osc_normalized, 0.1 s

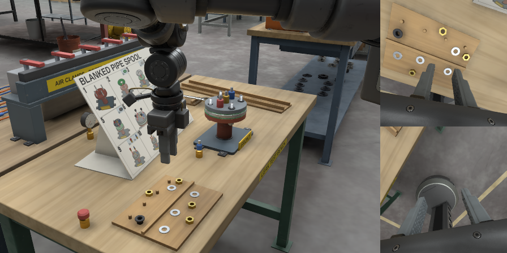R 426 -328 318, 0 0 -100, -27 -96 0, 57. L 422 417 126, 0 0 -100, 55 -83 0, 30. Base. Camera -201 807 541, 73 -53 -42, -59 -81 0

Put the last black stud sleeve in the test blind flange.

[0.000, 0.000, 0.000, 0.000, 0.000, 0.000, -0.04, -0.052, 0.138, -0.025, 0.000, 0.000, 0.000, 0.46, 0.000, 0.000, 0.000]
